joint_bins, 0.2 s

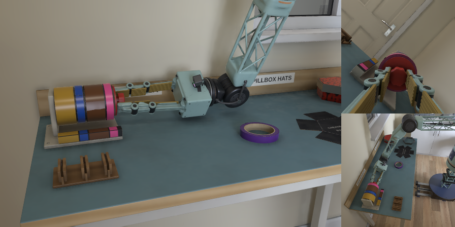R joints -12 84 69 101 85 -9, 916 525 81, 0 100 0, 81 0 58, 37. Torso joints 225. Camera 52 663 350, 90 -28 -34, -30 -95 0

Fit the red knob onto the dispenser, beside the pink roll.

128 128 128 128 128 193 41 128
